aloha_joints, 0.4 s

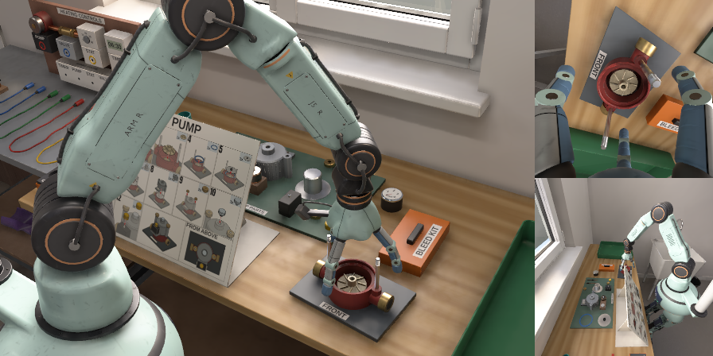R joints 40 28 115 9 32 -42, 326 -287 90, 0 0 -100, 100 -9 0, 142, tips 0 -82 147, 69 40 147, -69 40 147. Torso joints 280. Base. Camera -443 -704 936, 63 50 -59, 57 -82 -7
[0.694, 0.487, 2.002, 0.164, 0.556, -0.740, 1.00, 0.000, -0.082, 0.147, 0.069, 0.040, 0.147, -0.069, 0.040, 0.147, 0.280, 0.000, 0.000, 0.000]

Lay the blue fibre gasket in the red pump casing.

[0.695, 0.465, 2.002, 0.159, 0.577, -0.735, 0.94, 0.000, -0.073, 0.147, 0.063, 0.036, 0.147, -0.063, 0.036, 0.147, 0.280, 0.000, 0.000, 0.000]
